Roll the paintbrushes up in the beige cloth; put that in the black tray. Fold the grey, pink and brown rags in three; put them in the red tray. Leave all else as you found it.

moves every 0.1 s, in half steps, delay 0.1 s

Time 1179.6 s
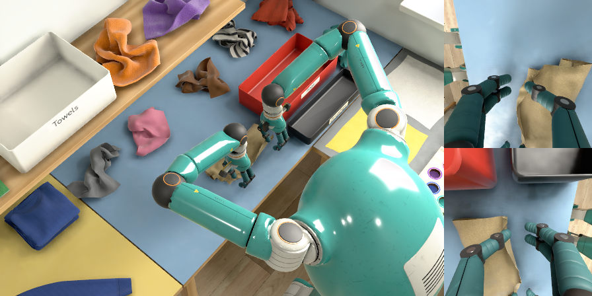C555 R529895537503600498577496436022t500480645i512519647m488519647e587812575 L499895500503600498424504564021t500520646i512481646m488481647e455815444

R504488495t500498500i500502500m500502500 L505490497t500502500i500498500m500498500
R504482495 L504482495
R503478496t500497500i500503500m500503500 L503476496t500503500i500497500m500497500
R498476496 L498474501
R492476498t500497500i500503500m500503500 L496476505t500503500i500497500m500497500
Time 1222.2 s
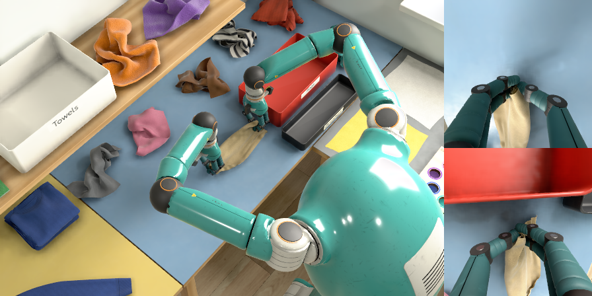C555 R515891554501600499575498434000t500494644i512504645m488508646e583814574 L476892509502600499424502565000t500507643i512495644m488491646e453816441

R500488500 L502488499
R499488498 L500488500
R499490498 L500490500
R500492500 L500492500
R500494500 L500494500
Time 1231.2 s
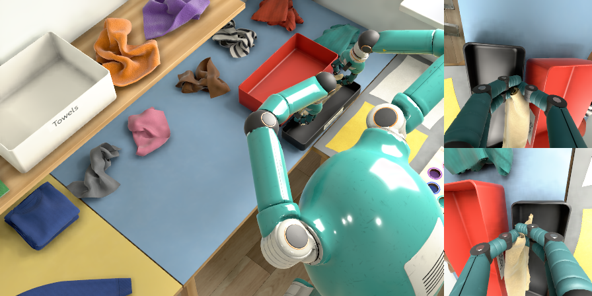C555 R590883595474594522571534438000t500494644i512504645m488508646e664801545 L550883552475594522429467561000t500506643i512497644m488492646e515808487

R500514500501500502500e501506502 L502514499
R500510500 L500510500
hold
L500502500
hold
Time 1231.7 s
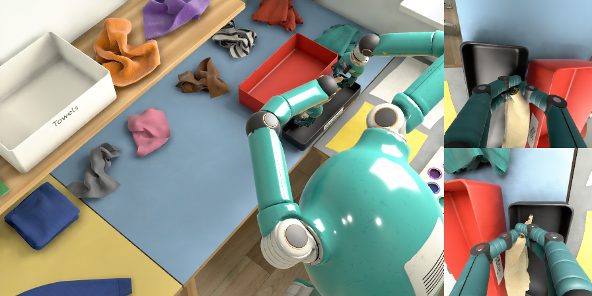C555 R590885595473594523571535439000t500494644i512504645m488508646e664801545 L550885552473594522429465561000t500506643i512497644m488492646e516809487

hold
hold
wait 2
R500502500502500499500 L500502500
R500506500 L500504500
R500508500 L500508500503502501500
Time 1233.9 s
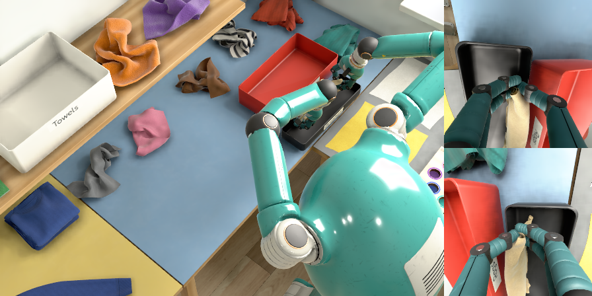C555 R590888595473594523571535439000t500494644i512504645m488508646e663801547 L550889552473593524429464561000t500506643i512497644m488492646e516811487

hold
hold
hold
hold
L502500499
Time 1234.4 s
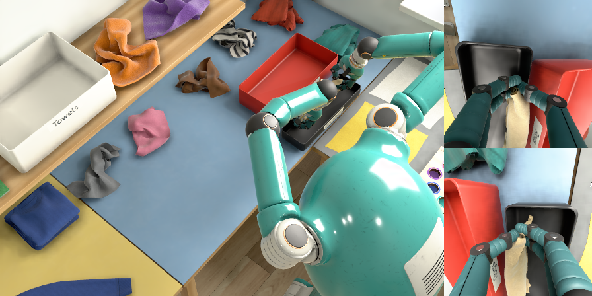C555 R590888595473594523571535439000t500494644i512504645m488508646e663801547 L550889552473593524430464561000t500506643i512497644m488492646e516811487

R501500497 L502502499
R504502495499500498500 L504502495499500498500
R506502494 L506504494496500497500
R506502494498502496500 L506504494496500497500
R506504494 L504504495496500497500
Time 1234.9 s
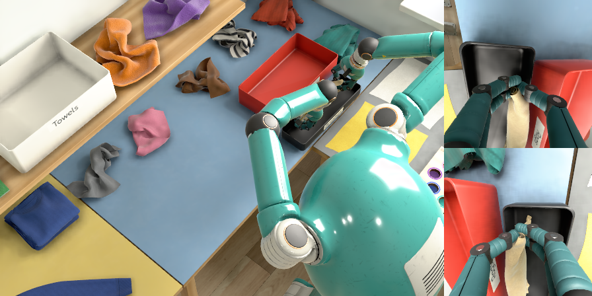C555 R591888594474594523571534439000t500494644i512504645m488508646e663801546 L551889551474594522429466562000t500506643i512497644m488492646e516812488

R504504495495500496500 L504502495495500496500
R504502495494500494500 L505502497494500494500
R504500495494500494500 L505500497494500494500
R504500495493500492500 L504500495493500492500
R504502495492500490500 L504502495492500490500
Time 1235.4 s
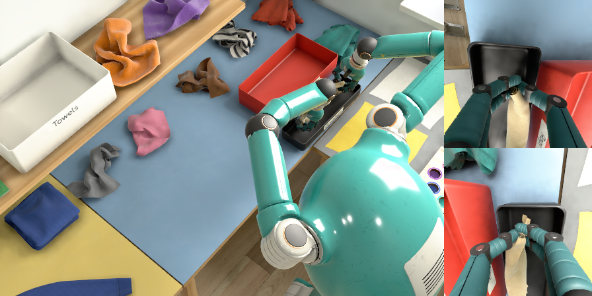C555 R593889593479596519572528437000t500494644i512504645m488508646e662801548 L553890550479596518428472563000t500506643i512497644m488492646e515813488

R504502495492500490500 L503502496492500490500
R505502497492500493500 L503500496493500492500
R505500497492500493500 L504500495493500492500
R503500496493500492500 L505502497493500492500
R503502496492500490500 L504502498493500492500
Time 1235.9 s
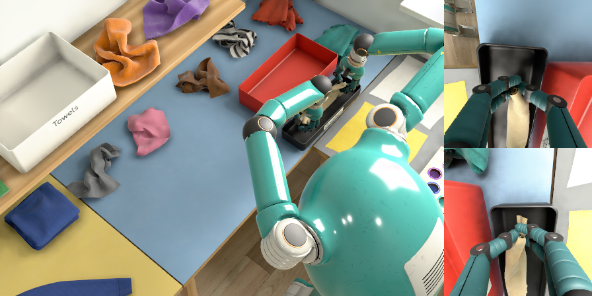C555 R594889592486598512574518435000t500494644i512504645m488508646e660801551 L554890549487598511426483565000t500506643i512497644m488491646e514815488

R503504496492500490500 L503502496492500490500
R504504498493500492500 L503502496492500490500
R502502499493500492500 L502504499493500492500
R502502499493500492500 L502506499493500492500
R500504500493500492500 L502506499493500492500
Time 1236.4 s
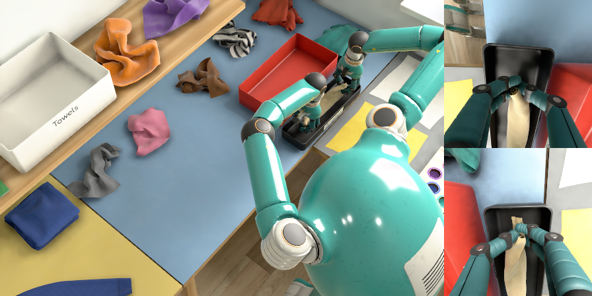C555 R595890591494600505575508434000t500494644i512503645m488508646e656801554 L555891548495600505425493566000t500506643i512497644m488491646e513818488

R500506500494500494500 L500504500494500494500t500494498
R498508501495500496500 L498506501495500496500
R496508502495500496500 L496508502496500497500
R496506502 L497506504
R499504503499500498500 L499504503499500498500t500494497m500508497
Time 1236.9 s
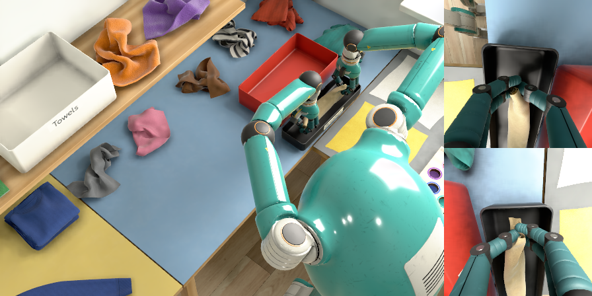C555 R595892591499600501575501434000t500494644i512503644m488508646e653802557 L554893548499600500425499566000t500506643i512497644m488491646e513821488

L500502500i500502499
R500502500
hold
hold
Li500502500
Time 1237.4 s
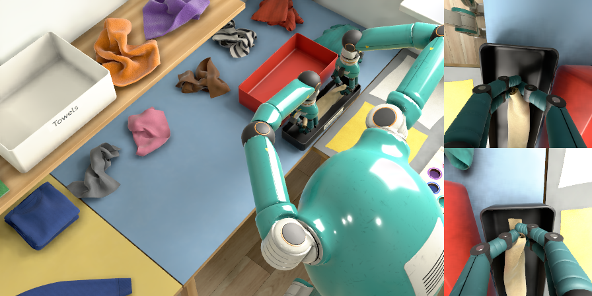C555 R595893591500600500575500434000t500494644i512503644m488508646e653802557 L554893549500600500425500566000t500506643i512497644m488491646e513821488

hold
hold
hold
hold
hold
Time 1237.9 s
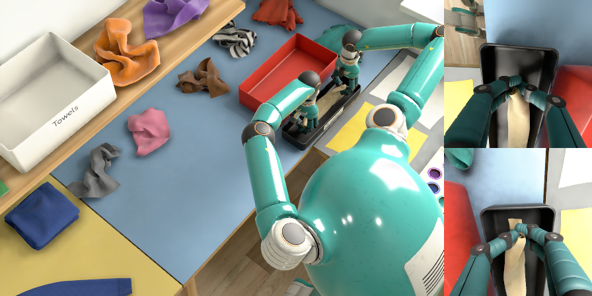C555 R595893591500600500575500434000t500494644i512503644m488508646e653802557 L554893549500600500425500566000t500506643i512498644m488491646e513821488

hold
Rt500506497i500498499m500493497 Lt500495498i500501500
R500498500t500501499i500502500m500498498 Lt500501500i500496501m500503499
Rt500494501i500508502m500503500 L500498500t500506501i500491502m500498500
R500498500t500493501i500509502m500504500 L499498498t500508502i500490502m500496501
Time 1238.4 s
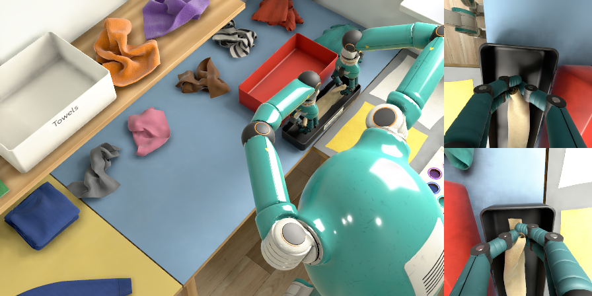C555 R595892591500600500575500434000t500493644i512505645m488508646e653802557 L554893549500600500425500566000t500507644i512496645m488491646e513821488

Rt500491502i500509502m500506501 L499498498t500509502i500491502m500494501
R501498502t500494501
L497498499i500497500m500497500
R501498502t500498500i500503500m500503500 Lt500502500i500497500m500498500
Ri500502500m500502500 L499498498
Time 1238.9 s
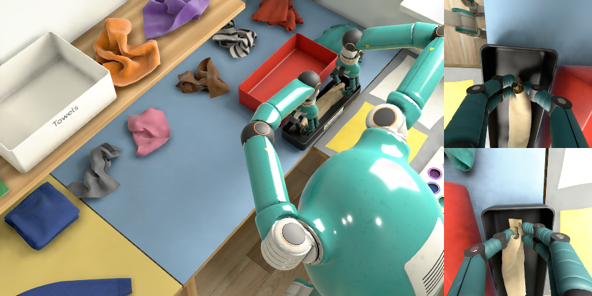C555 R595892591500600500575500434013t500484646i512514647m488514647e653802557 L554893548500600500425500566013t500516646i512486647m488485647e512820488

R501498502t500498500i500502500m500502500 L499498498t500502500i500498500m500498500
hold
Rm500501500 Lt500501500i500499500
L499500498
hold
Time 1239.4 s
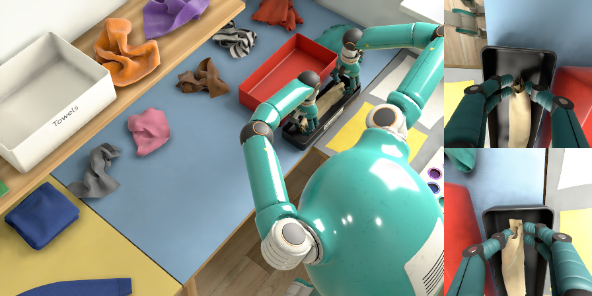C555 R595892592500600500575500434018t500482646i512517647m488517647e653802557 L554892548500600500425500566018t500518646i512483647m488483647e512820487

hold
hold
hold
hold
hold
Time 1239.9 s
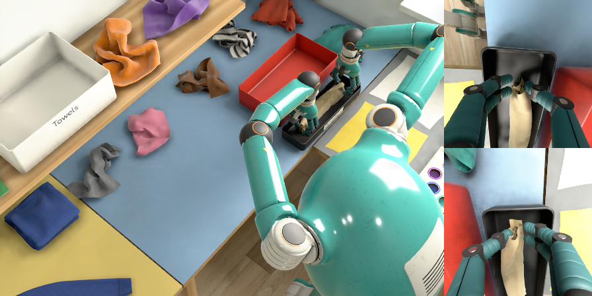C555 R595892592500600500575500434018t500482646i512517647m488517647e653802557 L554892548500600500425500566018t500518646i512483647m488483647e512820487

hold
hold
hold
hold
hold
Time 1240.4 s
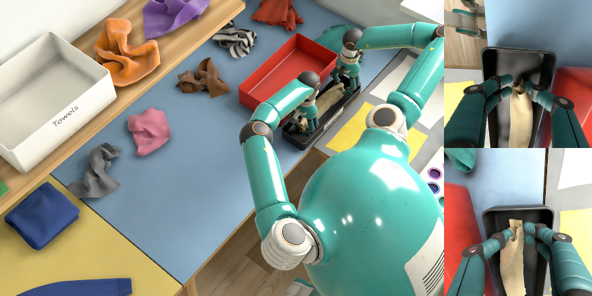C555 R595892592500600500575500434018t500482646i512517647m488517647e653802557 L554892548500600500425500566018t500518646i512483647m488483647e512820487

hold
hold
hold
R504496503t500499500i500502500m500501500 L497496499t500501500i500498500m500499500
R505494504t500497500i500504500m500504500 L496494497t500503500i500496500m500497500
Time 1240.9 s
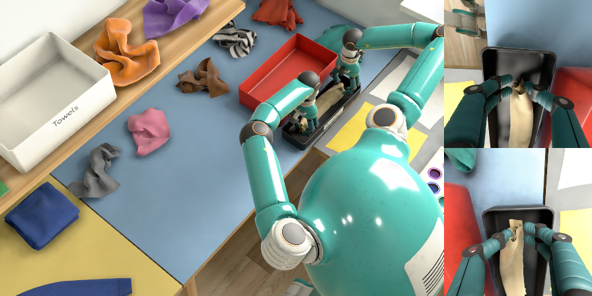C555 R595892592500600500575500434018t500482646i512517647m488517647e653802557 L554892548500600500425500566018t500518646i512483647m488483647e511820487

R505490504 L494490494m500497500
R506488506t500497500i500503500 L494488494t500503500i500497500m500497500
R506486506m500502500 L494484494m500498500
R503484505 L497484495
R501482502 L498484496
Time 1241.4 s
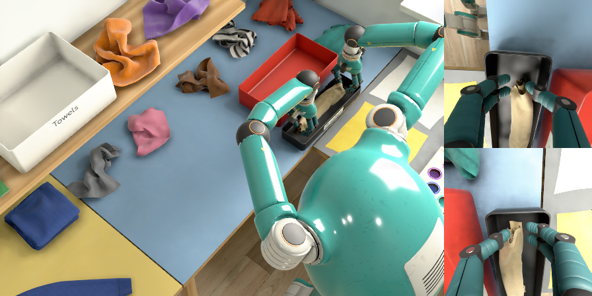C555 R596889593500600500575500434026t500478646i512521647m488521647e654802556 L552889546500600500425500566025t500522646i512479647m488479647e509817487

R500484500t500499500i500501500m500501500 L499484498t500501500i500499500m500499500
R500484500 L500482500
R501482502 L500482500
R501482502 L499482498
R501484502t500499500i500501500m500501500 L497484499t500501500i500499500m500499500
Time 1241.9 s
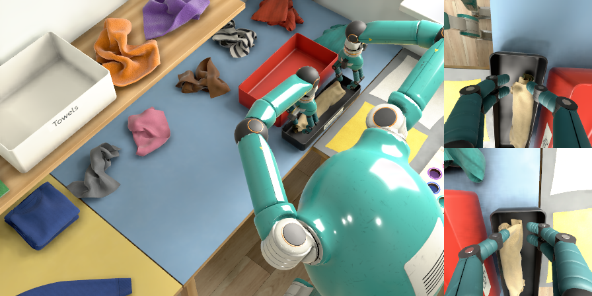C555 R597884594500600501575500434028t500477646i512522647m488522647e655801555 L552884546500600500425500566027t500523646i512478647m488479647e508815486

R503484501e507506496 L497484499
R501482502 L499484498
R500482500 L500482500
R500484500 L500484500
R500486500 L500486500
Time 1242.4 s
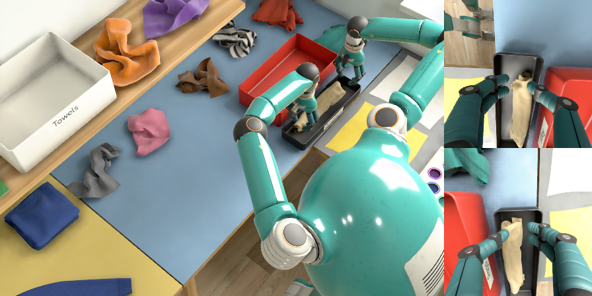C555 R597879594500600500575500434029t500476646i512523647m488523647e657802554 L552880546500600500425500566029t500524646i512477647m488478647e508812486

R501490502 L499490498
hold
hold
L500500500
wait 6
R488488491 L492490490
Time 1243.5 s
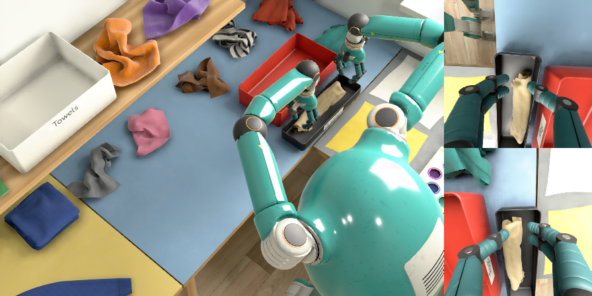C555 R597877594500600500575500434029t500476646i512523647m488523647e657802553 L552878546500600500425500566029t500524646i512477647m488478647e507811486

R475478479500498500500 L481478481
R457470467 L465470469
R444472455 L456470458
R435482451 L449478453e435472469
R431492449 L444490451
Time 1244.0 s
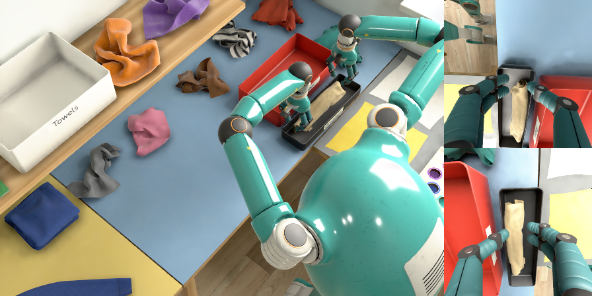C555 R585871585500600501576501435029t500476646i512523647m488523647e653801557 L542871536500600501425500566029t500524646i512477647m488478647e494805480

R430496447 L441498450
R430500447497500499500 L440500448
R430500447 L440498448
R430500447 L440500448
R430500447500500500500 L440500448
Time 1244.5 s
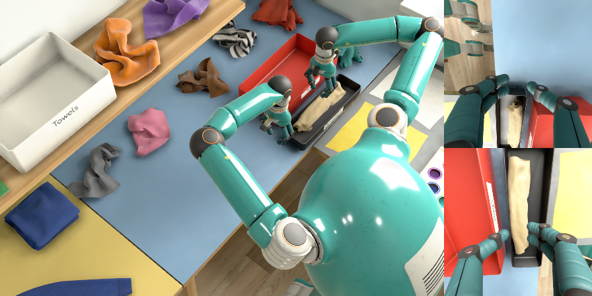C555 R566871570500600500576500435029t500476646i512523647m488523647e639801566 L526871522500600501425500566029t500524646i512477647m488478647e476803468

R430500447 L440498448
R430500447 L440498448
R429500450e421498523 L440500448
R428502452 L441500450e459494442
R428502455500502500500t500499500 L443500454498502501500t500501500m500499500
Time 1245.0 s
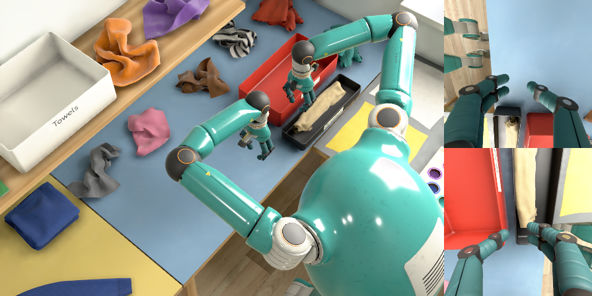C555 R546871557500600500576500435029t500476646i512523647m488523647e618802573 L510871508500600500425500566029t500524646i512477647m488478647e462802452

R425506463500506500500 L444498460498504501500
R419510473500508500500 L447504465498508501500
R417512482498510501500 L448504471500510500500
R415514487498512501500i500501500m500501500 L450504475500512500500i500499500
R415516490500512500500 L451502477500512500500
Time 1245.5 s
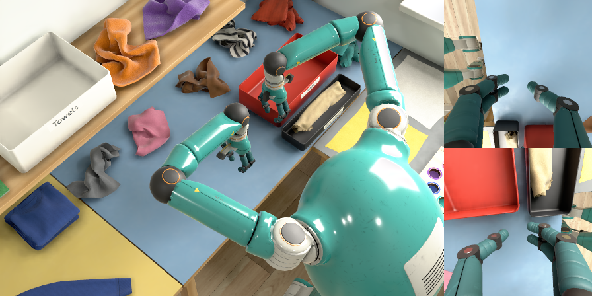C555 R524874550501600499570499429030t500475646i512523647m488523647e593804575 L496871499500600500430500571030t500525646i512477647m488477647e454803438

R415516490500512500500t500499500i500501500m500501500 L452504478498512501500t500501500i500499500m500499500
R415516490500512500500 L451504477498514501500
R416516489501514502500 L451504477500514500500
R415516487501514502500e423508471 L451504477500512500500
R414516488501512502500i500501500m500501500 L449502478500512500500i500499500
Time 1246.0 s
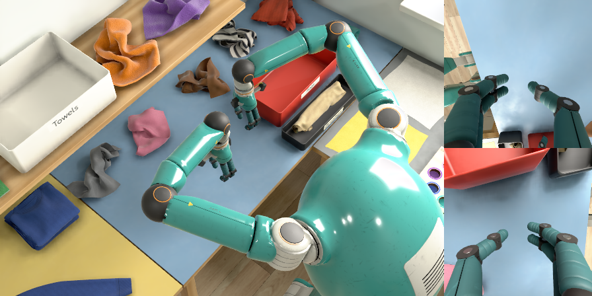C555 R501878547501600499561499421032t500475646i512524647m488524647e571808569 L482872493500600500439501579032t500525646i512476647m488476647e450805426

R415514490501512502500 L449502478500512500500
R419516490500512500500 L452504478500512500500
R433512491500510500500 L461502483501510502500
R451508493501506502500 L473502488501508502500
R474504498499504503500 L487502493
